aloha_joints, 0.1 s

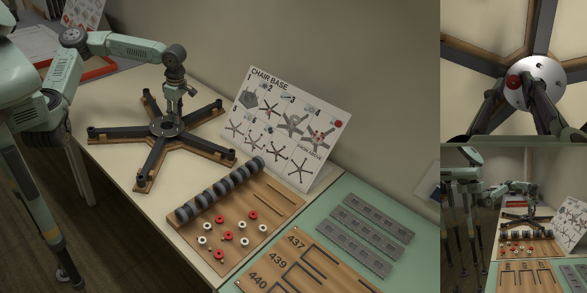R joints -51 109 83 112 70 90 7, 665 -59 83, 0 0 -100, -93 -37 0, 34. Torso joints 531. Base. Camera 40 -884 828, 55 51 -66, 71 -70 6
[-0.893, 1.895, 1.443, 1.950, 1.220, 1.566, 0.116, 0.29, 0.531, 0.000, 0.000, 0.000]

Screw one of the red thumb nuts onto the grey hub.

[-0.896, 1.913, 1.451, 1.950, 1.207, 1.549, -0.392, 0.29, 0.531, 0.000, 0.000, 0.000]
